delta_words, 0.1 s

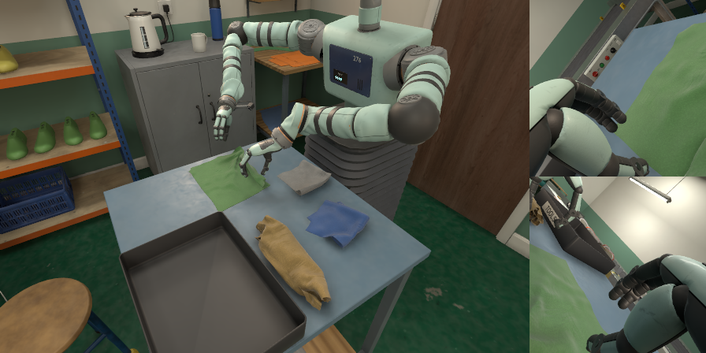R -147 496 874, -11 84 -53, -19 -54 -82, 40, tips 12 13 105, 18 65 105, 3 66 105. L -34 504 689, -20 98 -6, 94 21 28, 40, tips 12 -13 104, 18 -65 105, 3 -66 105. Base. Camera 576, -1 60 80, 100 1 0

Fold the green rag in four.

R left 2 down 2 near 4 tipaway 2 cw 8 open 1t500500500i500501500m500500500 L right 0 close 1t500500500i500500500m500500500 B500500500
